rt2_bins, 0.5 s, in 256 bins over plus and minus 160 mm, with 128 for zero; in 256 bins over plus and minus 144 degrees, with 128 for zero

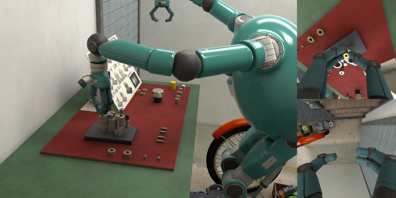R 540 -526 297, 1 0 -100, 100 1 1, 42, tips 0 -30 129, 12 29 130, -12 29 130. L 612 404 134, 1 -1 -100, 82 -58 1, 7, tips 0 13 145, 12 -10 145, -12 -13 147. Base. Camera 262 1387 610, 16 -91 -39, -98 -19 2

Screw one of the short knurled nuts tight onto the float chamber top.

0 128 128 128 128 128 128 170 128 128 128 128 128 128 128 128 128 130 125 128 128 128 76 255 128 128 128 128 127 128 128 128 128 128 128 128
